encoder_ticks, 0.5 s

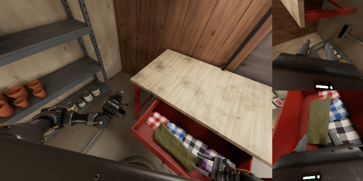R joints 37 73 -121 107 23 14 33, 255 -324 740, 34 73 -59, 91 -42 0, 69. L joints 36 34 -86 114 63 -73 -84, 544 207 851, 80 6 -60, -59 32 -74, 50. Torso joints 767. Base. Camera 125 14 1458, 63 12 -77, 18 -98 0
2473,2877,669,3267,2305,2212,2424,69,2455,2440,1070,3348,2767,1216,1098,50,767,0,0,2048

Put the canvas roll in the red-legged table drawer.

2546,2876,688,3387,2171,1980,2467,86,2454,2440,1071,3348,2764,1216,1099,50,767,0,0,2048
